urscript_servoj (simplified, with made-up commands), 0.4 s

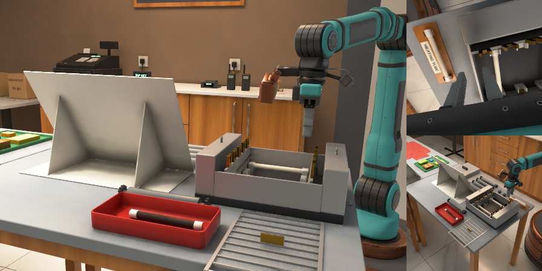R joints -3 -3 104 0 79 64, 623 28 116, 0 0 -100, 87 49 0, 30. Camera 1440 533 296, -65 -73 -21, -75 67 3
servoj([-0.0487, -0.0568, 1.8088, 0.0015, 1.3835, 1.1108])
rq_move(186)

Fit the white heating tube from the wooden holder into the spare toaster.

servoj([-0.0194, -0.2057, 2.0152, 0.0008, 1.3294, 1.0748])
